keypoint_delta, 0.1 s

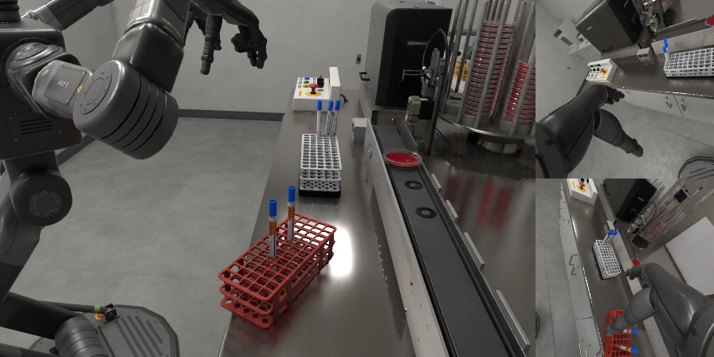R -67 152 786, 0 100 0, 79 0 62, 96, tips 15 -12 123, 23 106 124, 6 106 125, -10 39 71, -22 38 64. L -186 175 1135, 0 100 0, -79 0 -62, 96, tips 15 12 123, 21 -106 124, 4 -106 125, -13 -107 122, -28 -104 102. Camera 506, 0 45 89, 100 0 0

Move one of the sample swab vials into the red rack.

R501501501t500503501i500494501m500497500r500501495l500501496 L500500500500500500500500500
